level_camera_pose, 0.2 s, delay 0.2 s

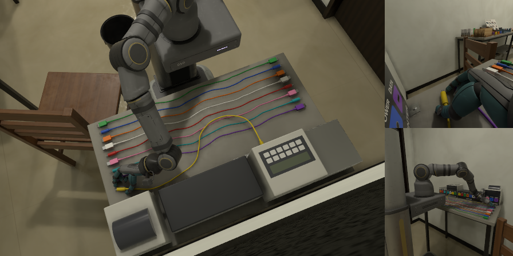R -282 963 151, -41 64 -65, -85 -1 53, 21, tips 12 16 104, 13 63 106, 5 37 62. Base. Camera 974, -5 94 35, 100 5 0
R430741288459564435415499553021t500500500i500500500m500500500 B500500500

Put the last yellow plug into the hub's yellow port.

R430742288460564435415500552016t501504501i500494500
